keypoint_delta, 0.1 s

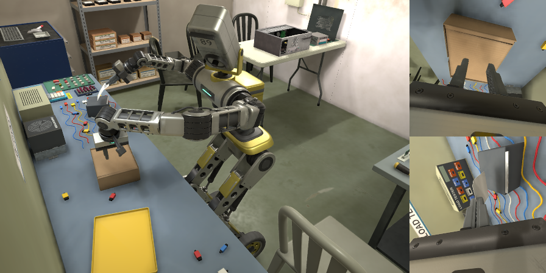R -488 642 1443, -81 56 -19, 54 83 15, 0. L -331 679 891, -14 93 33, -92 0 -40, 36. Base. Camera 815, 1 56 83, 100 -1 0

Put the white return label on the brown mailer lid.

R499479453533530468529520473 L501503500501501498500501498 B500500500
